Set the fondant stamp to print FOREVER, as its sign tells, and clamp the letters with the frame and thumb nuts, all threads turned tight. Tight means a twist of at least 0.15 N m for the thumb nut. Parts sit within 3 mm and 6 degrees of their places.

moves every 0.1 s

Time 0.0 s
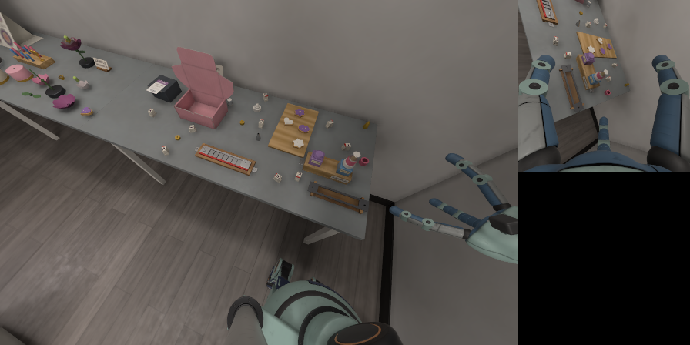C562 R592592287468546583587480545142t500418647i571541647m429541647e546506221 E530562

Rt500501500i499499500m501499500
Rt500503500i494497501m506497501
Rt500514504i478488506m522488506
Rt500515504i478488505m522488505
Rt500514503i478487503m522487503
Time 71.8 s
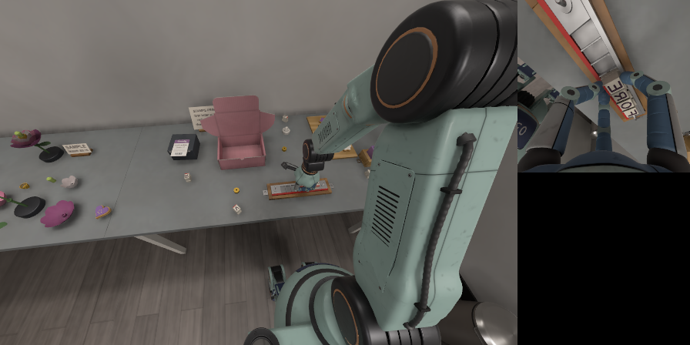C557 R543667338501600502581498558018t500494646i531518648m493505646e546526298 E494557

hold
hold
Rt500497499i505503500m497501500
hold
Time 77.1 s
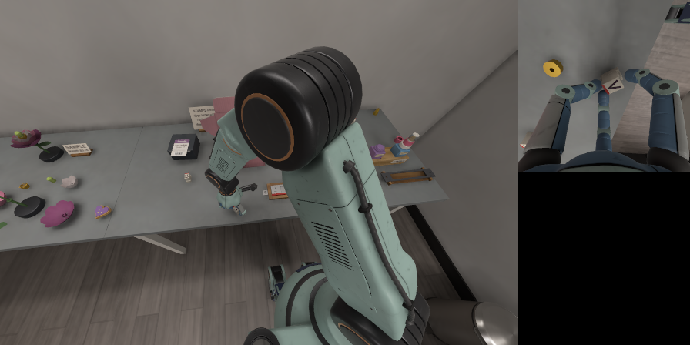C557 R472671319500600499476500403028t500488646i537521647m490506646e509534292 E494557

hold
Rt500504500i495497500m503498500
Ri496498500
Rt500505499i496498500
Ri496498500m503498499
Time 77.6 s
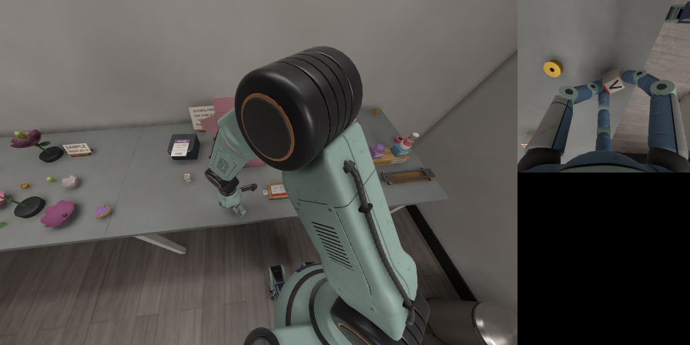C557 R472671319500600500476500403021t500492646i534519647m492505646e509534292 E494557

hold
Rt500501500i496498500
hold
hold
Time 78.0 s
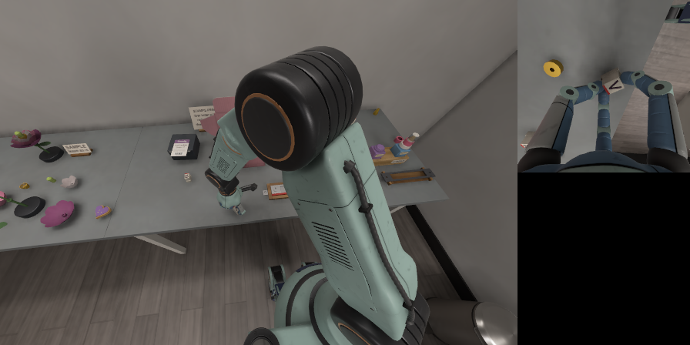C557 R472671319500600500476500403019t500493646i531518648m493504646e509534292 E494557

hold
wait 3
R501482500501503500500
R504466501501508500500
R513465503500524500500
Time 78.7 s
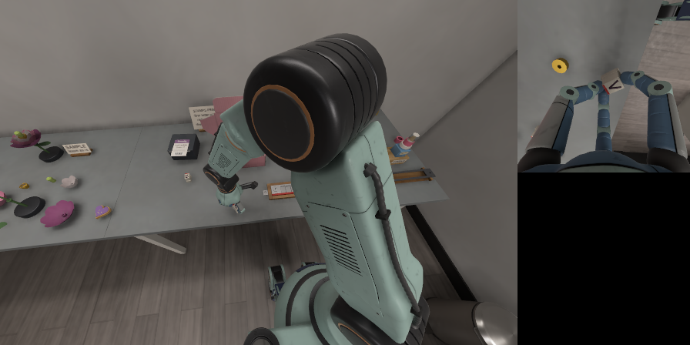C557 R473663319500600501471501404019t500492646i531518648m493504646e513529288 E494557

R521471506500540500500
R524479507500547500500
R525487507500548500500
R525491507500548500500
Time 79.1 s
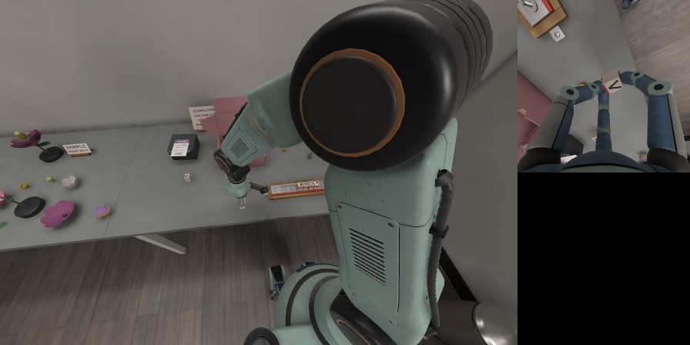C557 R483653322500600500418500443019t500492646i531518648m493504646e522522284 E494557

R525493507500547500500
R527495507501548500500
R527497507501548500500
R526498507500547500500
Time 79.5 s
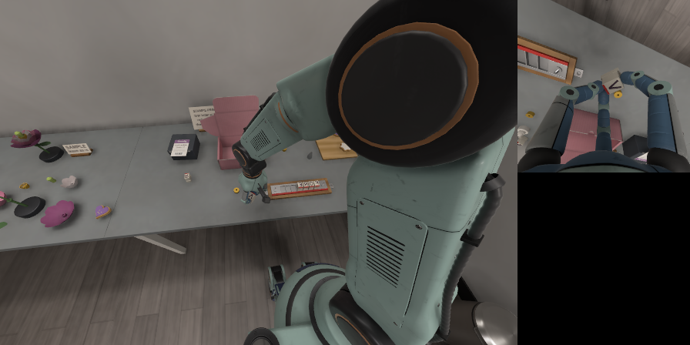C557 R494651325499600501401499512019t500492646i531518648m493504646e529520283 E494557

R527498507500548500500
R527499508500548500500
R527500508500548500500
R526500507501547500500
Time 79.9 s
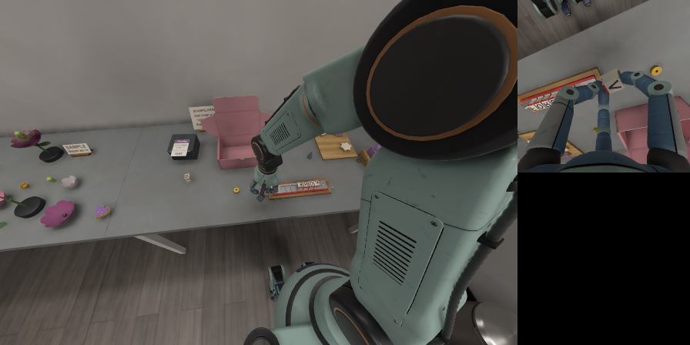C557 R506651329499600501434499575019t500492646i531518648m493504646e534519283 E494557

R526500507501547500500
R526501507500547501500
R527501507500548501500
R527501507500547500500
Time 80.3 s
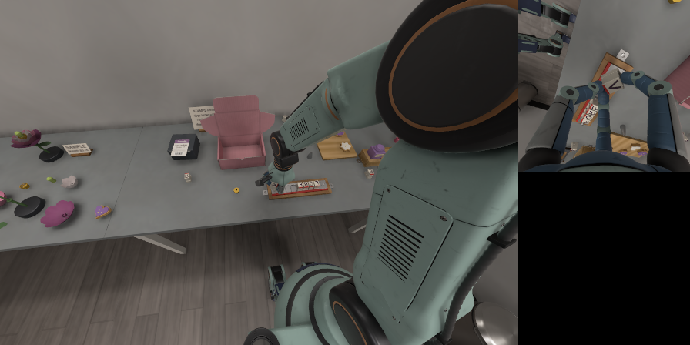C557 R518651332499600501502499600019t500492646i531518648m493504646e539518284 E494557

R527502507500547500500
R528504508501548500500
R529506508501545500500
R528512508500534500500
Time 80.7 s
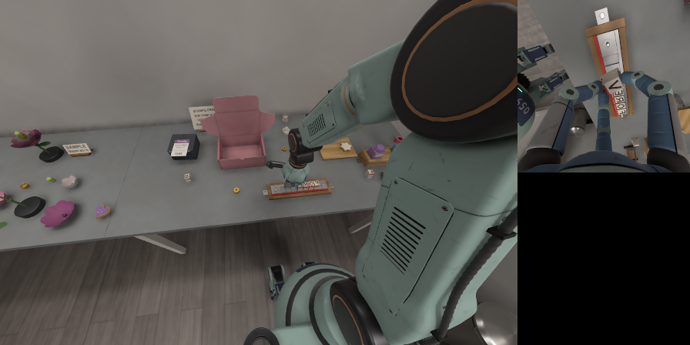C557 R531653336499600502567499574019t500492646i531518648m493504646e543519286 E494557

R523517507500518500500
R514518504500508500500
R505518501
R500517500
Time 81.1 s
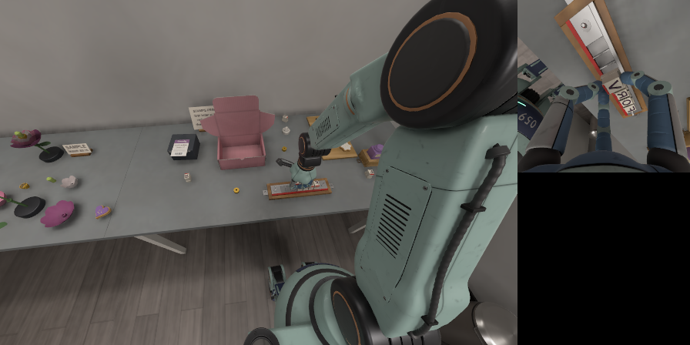C557 R537660337499600502579500561019t500492646i531518648m493504646e545523293 E494557

R499514500
R500508500
hold
hold
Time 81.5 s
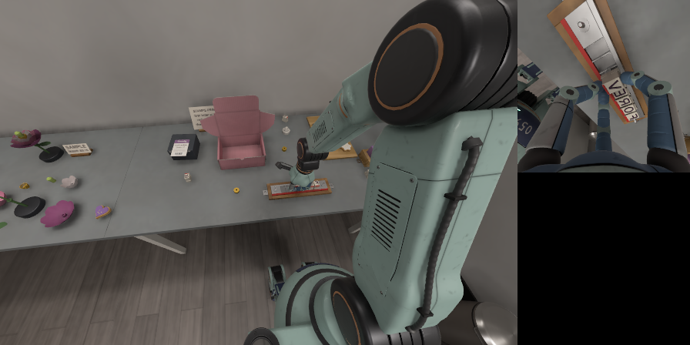C557 R537664338499600502579499561019t500492646i531518648m493504646e544525296 E494557

hold
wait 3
R500501500498500501500
R501502501497499501500
R501503501498499501500
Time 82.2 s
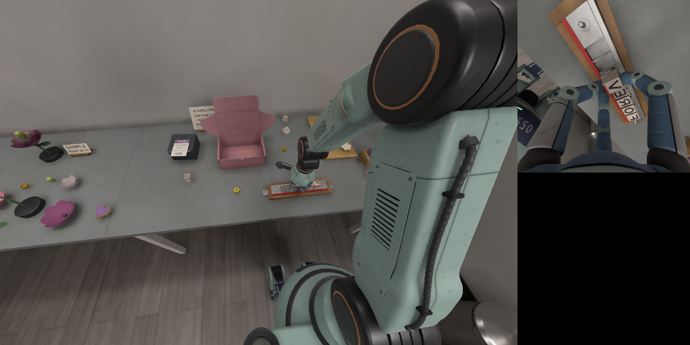C557 R537665338499600499579502562019t500492646i531518648m493504646e545525297 E494557

R500505500
R499506500
R500505500
R500503500
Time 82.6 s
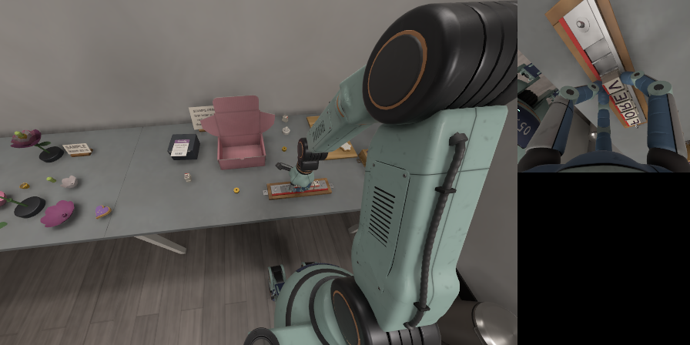C557 R537667338498600499578502562019t500492646i531518648m493504646e545527299 E494557

hold
hold
R500500500
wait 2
Rt500496500i505503500m497502500
hold
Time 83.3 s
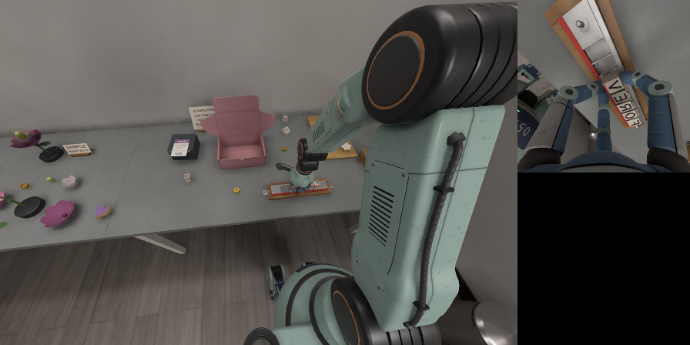C557 R537667338498600499578502562022t500491646i533519648m492505646e544527299 E494557

Ri505503500
Ri504502499
Ri502501499
hold
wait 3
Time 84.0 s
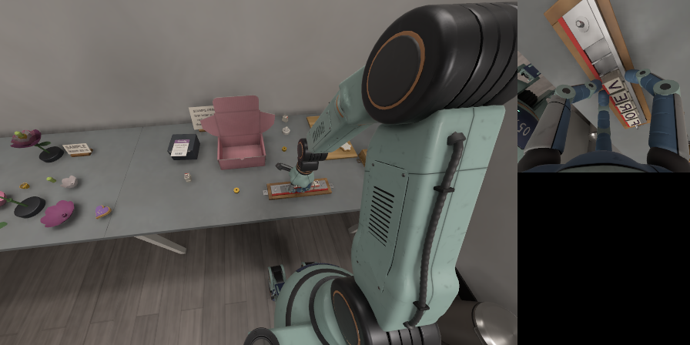C557 R537667338498600499578502562028t500489646i537522647m490506646e544527299 E494557

R500483500
R503467501500498500500
R518464505502487500500
R535469509504474500500
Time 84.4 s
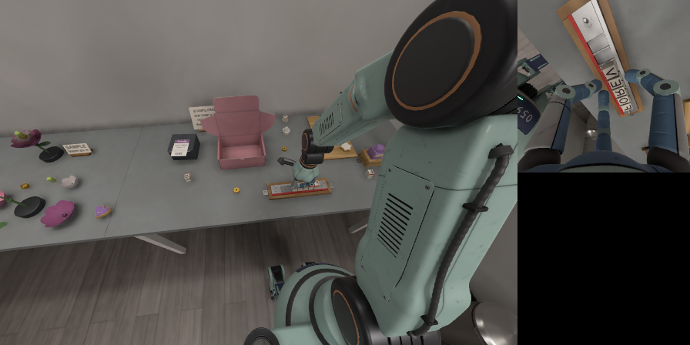C557 R541656339498600500573501568028t500489646i537522647m490506646e547521291 E494557

R542479512505464499500
R541489512505458497500
R541495512505454495500
R542498512505454494500
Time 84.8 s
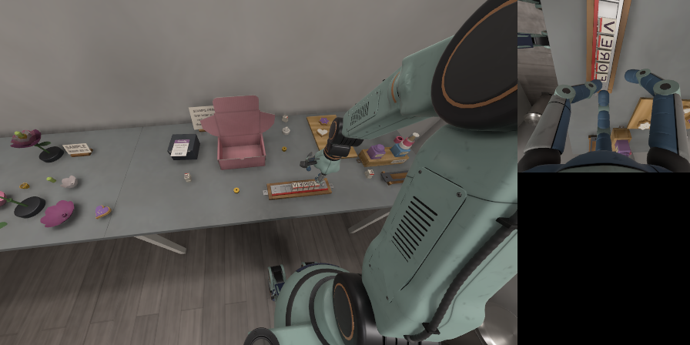C557 R559650344499600508520493598028t500489646i537522647m490506646e554518286 E494557

R541499512504455494500
R541499512503454493500
R541500512502455492500
R542500512500454492500
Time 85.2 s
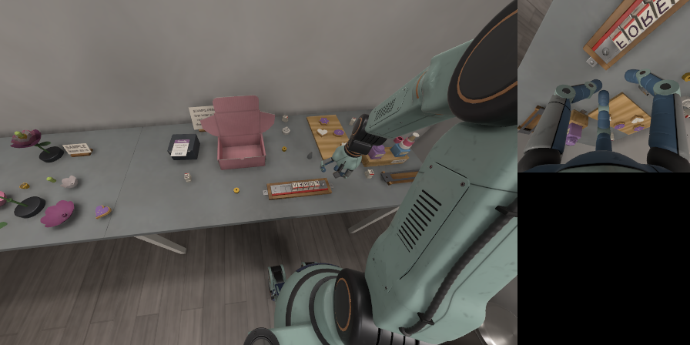C557 R578649350501599513452489587028t500489646i537522647m490506646e560520289 E494557

R541500512498455492500
R542501513497454493500
R542501513495454494500
R542500513494454495500
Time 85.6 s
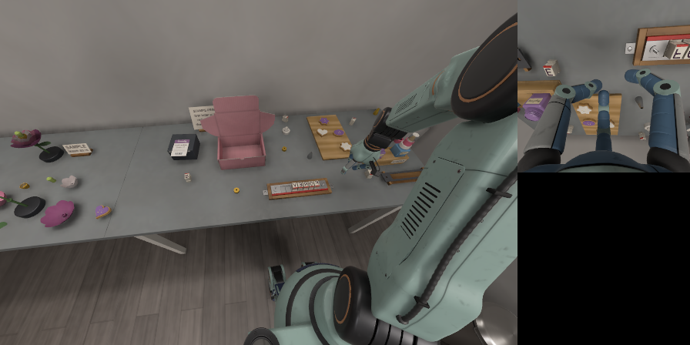C557 R596650356503599510407499537028t500489646i537522647m490506646e568525294 E494557

R542501512495454497500
R543502513495454498500
R544505514495457499500
R545508514495461500500
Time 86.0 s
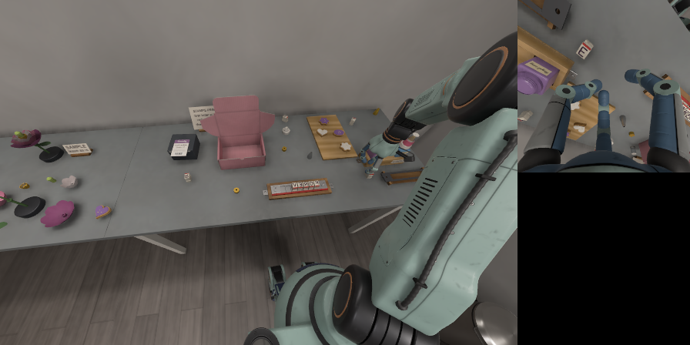C557 R615651361501600503405502470028t500489646i537522647m490506646e579534301 E494557

R537514511496473500500
R525518507498488500500
R513513503500496500500
hold
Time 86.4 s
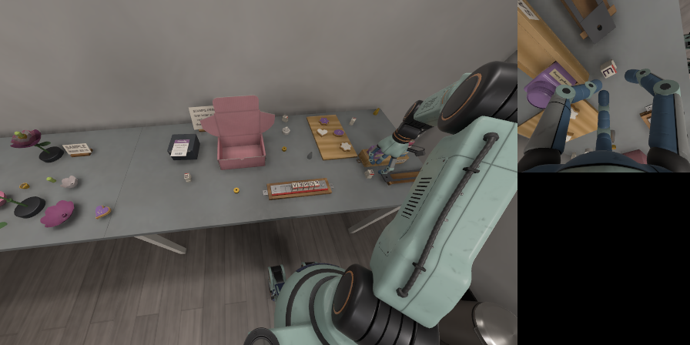C557 R627657365499600499416499446028t500489646i537522647m490506646e587544306 E494557

hold
hold
hold
hold
hold
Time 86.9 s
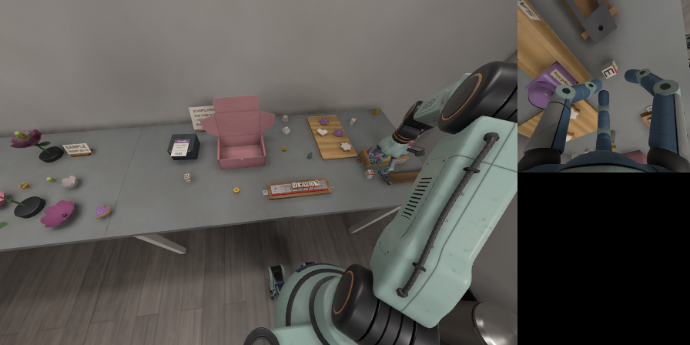C557 R627657365500600500416500446028t500489646i537522647m490506646e587543306 E494557

R499512503
R498523505
R498526504
R499522501
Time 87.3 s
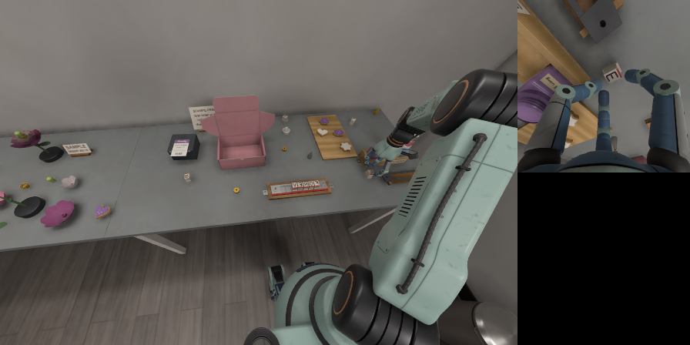C557 R626665366500600500416500446028t500489646i537522647m490506646e588548309 E494557

R500517499
R500514498
R500508498
R500503499
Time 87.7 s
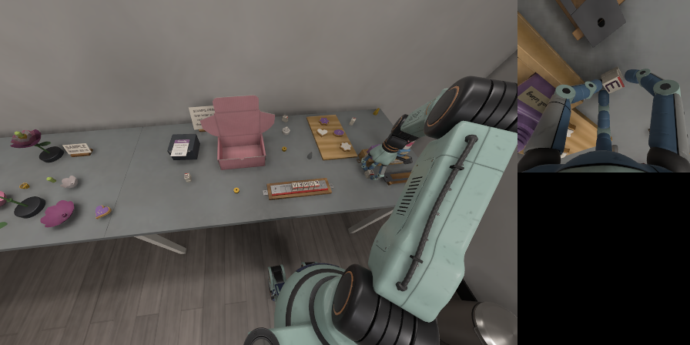C557 R626671366500600500416500446028t500489646i537522647m490506646e589551311 E494557

hold
hold
Rt500505500i497498501m503498500
hold
Rt500504499i497498501m503498499
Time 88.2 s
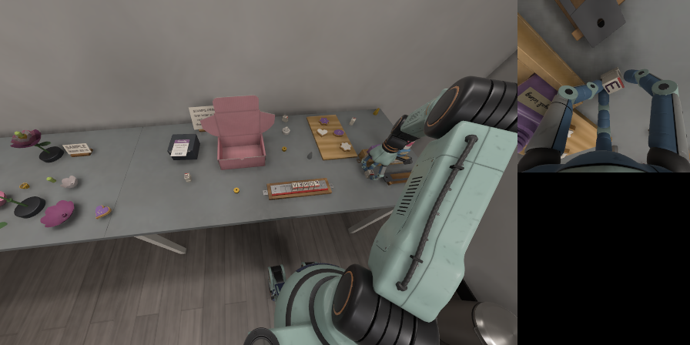C557 R626671366500600500416500446023t500492647i535520647m491505647e589551311 E494557

Ri496498500m503498499
Ri496498500
Ri496498500
Ri496498500
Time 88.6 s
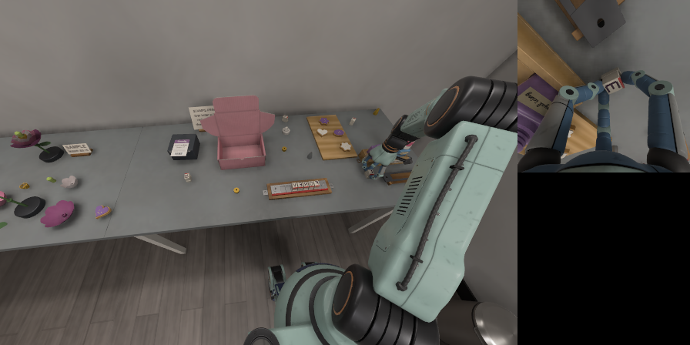C557 R626671366500600500416500446019t500493646i532518648m493504646e589551311 E494557

Ri496497500
Ri496497500
hold
Rt500502499
Rt500503499
R500497500t500504499
R500481500t500505499
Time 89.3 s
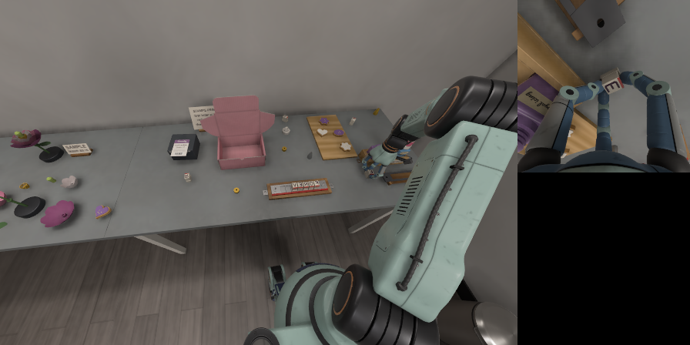C557 R626670365500600500416500446018t500493646i531518648m492504647e589550311 E494557

R497465499
R482458496503500498500t500504498i496498499
R464460492506499497500
R449472489507498497500
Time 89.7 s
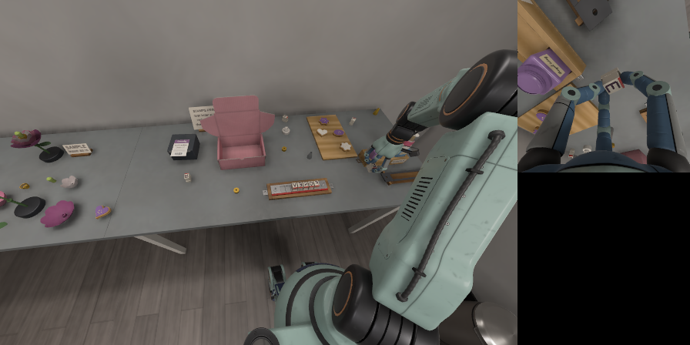C557 R619654364502600505416505446018t500494646i531518648m493505647e581537303 E494557

R441485487509498496500
R440494487509498497500
R439497486508498499500
R439499487505498501500
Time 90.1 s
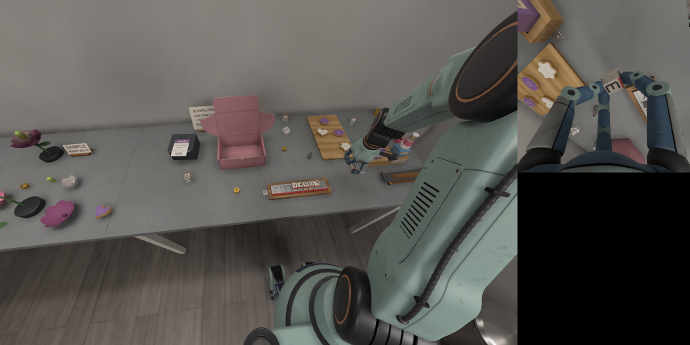C557 R592649358507598518418516445018t500494646i531518648m493505647e565523292 E494557

R439500487503498502500
R439501488499497503500
R439500488495497504500
R439501488492498504500
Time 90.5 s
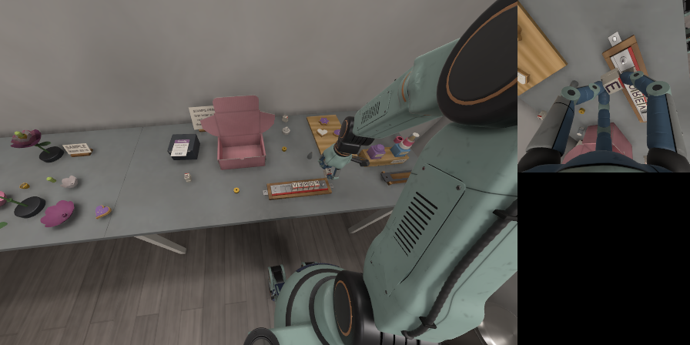C557 R565649352503598518420513442018t500494646i531518648m493505647e555519288 E494557

R440502489490498503500
R440504490490498502500
R441508489490499501500
R454515492493499501500
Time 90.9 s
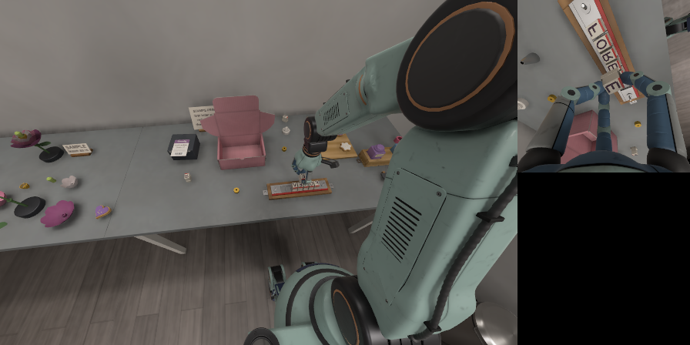C557 R538651346501600504421503439018t500494646i531518648m493505647e545521290 E494557

R471520495496499501500
R485514498
hold
hold
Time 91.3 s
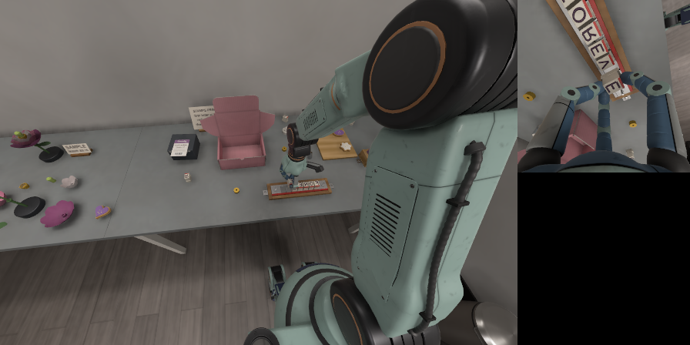C557 R530657345501600501421501438018t500494646i531518648m493505647e542524294 E494557

R501500500
hold
hold
hold
